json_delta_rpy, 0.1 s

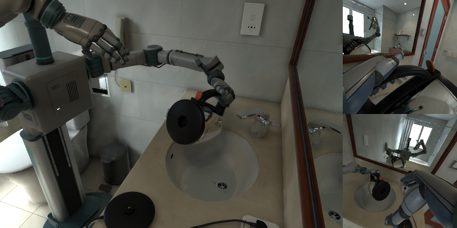R 474 -88 465, 5 45 -89, 98 17 14, 93, tips 15 -10 122, 21 103 119, 4 105 123, -13 105 119, -28 101 98. L 693 164 236, 1 -81 -59, -94 20 -29, 0, tips 65 -95 79, 21 -31 66, 5 -27 58, -11 -25 52, -26 -28 54. Camera 944 -549 683, -43 73 -53, 86 51 0

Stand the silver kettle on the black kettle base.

{}
